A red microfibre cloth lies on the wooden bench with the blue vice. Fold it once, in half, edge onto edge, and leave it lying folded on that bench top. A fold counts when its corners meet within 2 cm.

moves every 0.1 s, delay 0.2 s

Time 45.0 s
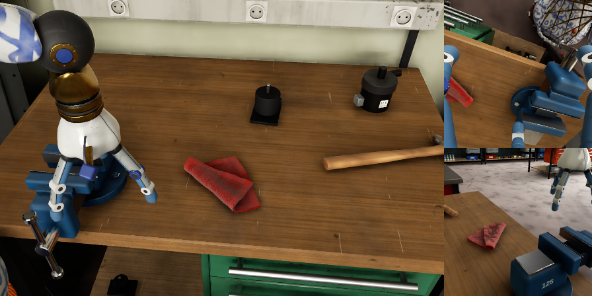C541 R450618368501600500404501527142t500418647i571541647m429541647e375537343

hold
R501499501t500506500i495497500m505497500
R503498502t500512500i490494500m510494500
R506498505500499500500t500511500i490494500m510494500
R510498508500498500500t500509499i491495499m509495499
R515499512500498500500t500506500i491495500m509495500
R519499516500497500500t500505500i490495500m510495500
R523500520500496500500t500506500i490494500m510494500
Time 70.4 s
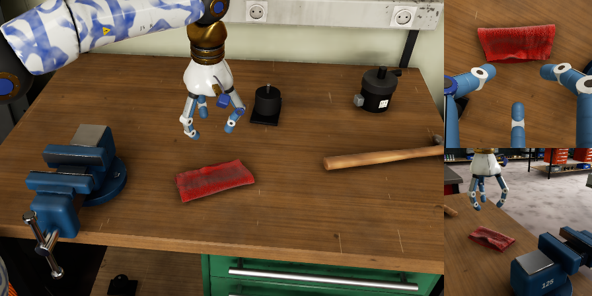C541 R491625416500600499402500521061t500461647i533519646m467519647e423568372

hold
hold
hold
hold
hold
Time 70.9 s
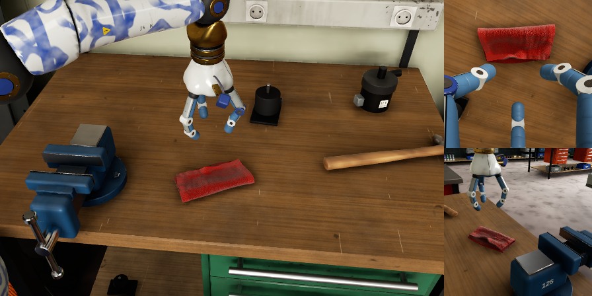C541 R491625416500600499402500521061t500461647i533519646m467519647e423568372

done
